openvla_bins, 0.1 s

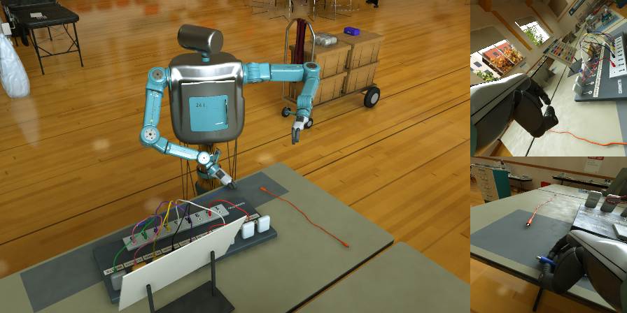R -11 155 2105, 41 55 72, 56 47 -68, 1, tips 18 34 106, 19 57 107, 6 44 65. L 271 -52 1877, -10 98 19, 24 -16 96, 0, tips 18 -36 106, 19 -58 108, 6 -43 75. Base. Camera 1244, 0 -85 -53

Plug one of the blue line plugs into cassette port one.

129 127 128 136 135 118 0 128 128 128 128 128 128 128 128 128 128 128 128 128 128 128 0 128 128 128 128 128 128 128 128 128 128 128 128
